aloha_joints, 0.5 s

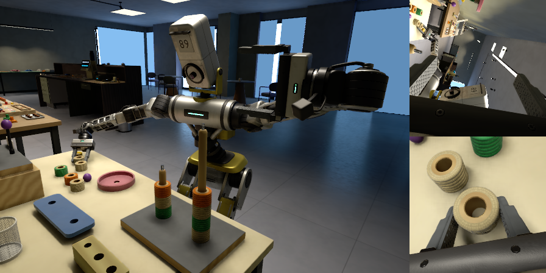R joints 132 113 -141 43 -43 83 -109, 219 -661 22, 63 44 -65, 57 -82 0, 54. L joints -55 129 51 39 26 108 -161, 479 343 499, -1 -100 2, 14 2 99, 110. Torso joints 280. Base. Camera 972 534 533, -83 -47 -28, -50 87 2
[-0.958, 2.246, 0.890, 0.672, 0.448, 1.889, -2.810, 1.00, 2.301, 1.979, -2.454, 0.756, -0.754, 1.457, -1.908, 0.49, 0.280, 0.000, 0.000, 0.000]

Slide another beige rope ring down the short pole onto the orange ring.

[-0.958, 2.246, 0.890, 0.672, 0.449, 1.890, -2.810, 1.00, 2.097, 2.011, -2.225, 0.938, -0.770, 1.441, -1.809, 0.40, 0.280, 0.000, 0.000, 0.000]
